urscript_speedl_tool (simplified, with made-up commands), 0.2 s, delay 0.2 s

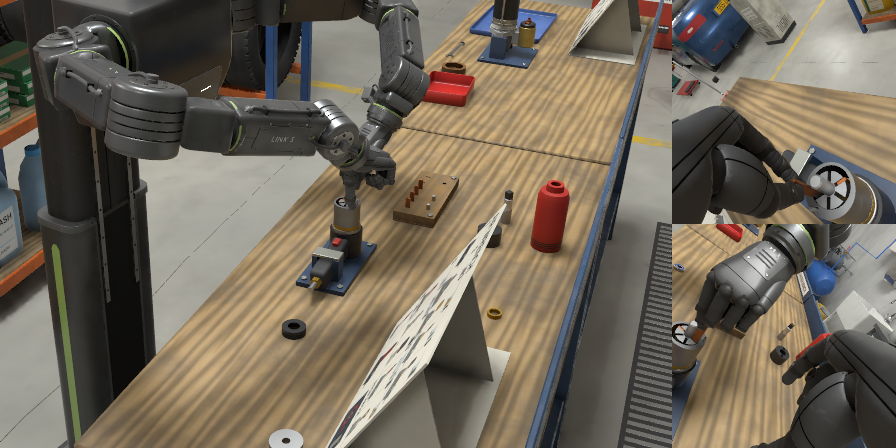R 76 713 1379, 7 99 16, 66 -16 74, 38, tips 12 4 105, 12 73 105, 5 37 62, -8 34 55, -18 33 50. L 60 765 1512, -1 100 -1, 73 2 69, 0, tips 12 -34 104, 14 -45 105, 6 -37 56, -8 -35 50, -18 -34 45. Base. Camera 920, 2 49 87, 100 -4 0

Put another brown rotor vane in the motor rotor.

right: speedl(in_tool([0.000, 0.000, 0.000, 0.00, 0.00, 0.00]), a=5)
right: rq_move(135)
right: set_thumb([0.000, 0.000, 0.000])
right: set_index([0.000, 0.000, 0.000])
right: set_middle([0.000, 0.000, 0.000])
right: set_ring([0.000, 0.000, 0.000])
right: set_little([0.000, 0.000, 0.000])
left: speedl(in_tool([0.000, 0.000, 0.000, 0.00, 0.00, 0.00]), a=5)
left: rq_move(255)
left: set_thumb([0.000, 0.000, 0.000])
left: set_index([0.000, 0.000, 0.000])
left: set_middle([0.000, 0.000, 0.000])
left: set_ring([0.000, 0.000, 0.000])
left: set_little([0.000, 0.000, 0.000])
set_base([0.000, 0.000, 0.00])
